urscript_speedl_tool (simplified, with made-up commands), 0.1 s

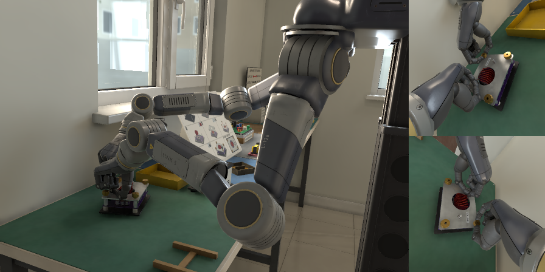R -228 345 924, 0 100 0, -54 0 -84, 2, tips 15 35 106, 21 58 108, 6 44 70, -10 42 62, -21 40 56. L -205 348 820, -9 99 8, 73 12 -68, 0, tips 17 -41 104, 20 -51 106, 7 -45 63, -10 -43 56, -22 -42 51. Base. Camera 386, 1 21 98, 100 -5 0

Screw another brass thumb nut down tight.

right: speedl(in_tool([0.000, 0.000, 0.000, 0.00, 0.00, 0.00]), a=5)
right: rq_move(255)
right: set_thumb([0.000, 0.000, 0.000])
right: set_index([0.000, 0.000, 0.000])
right: set_middle([0.000, 0.000, 0.000])
right: set_ring([0.000, 0.000, 0.000])
right: set_little([0.000, 0.000, 0.000])
left: speedl(in_tool([0.000, 0.000, 0.000, 0.00, 0.00, 0.00]), a=5)
left: rq_move(255)
left: set_thumb([0.000, 0.000, 0.000])
left: set_index([0.000, 0.000, 0.000])
left: set_middle([0.000, 0.000, 0.000])
left: set_ring([0.000, 0.000, 0.000])
left: set_little([0.000, 0.000, 0.000])
set_base([0.000, 0.000, 0.00])
